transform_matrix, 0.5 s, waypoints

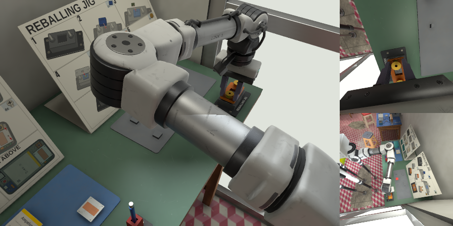R 498 -388 48, 0 0 -100, 100 -4 0, 30. Base. Camera 397 197 546, 31 -62 -72, -88 -48 3
matrix: 0.042 0.999 0.003 0.498 0.999 -0.042 -0.003 -0.388 -0.003 0.003 -1.000 0.048; gripper: 0.030
base: 0.000 0.000 0.000

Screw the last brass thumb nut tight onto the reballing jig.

matrix: -0.919 0.394 0.001 0.498 0.394 0.919 -0.001 -0.388 -0.001 0.000 -1.000 0.049
